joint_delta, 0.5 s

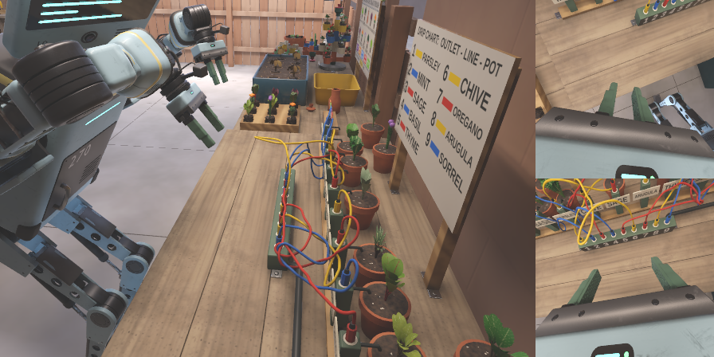R joints 152 23 -95 121 81 -86 99, 476 -44 1036, 61 1 -79, 1 -100 0, 89. L joints 148 84 -80 128 108 -90 15, 404 338 1066, 38 -25 -89, -55 -83 -1, 27. Torso joints 339. Base. Camera 690 -810 1370, -9 86 -50, 99 11 2

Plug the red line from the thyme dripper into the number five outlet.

R481502545504518460495500 L499501500501499501500500
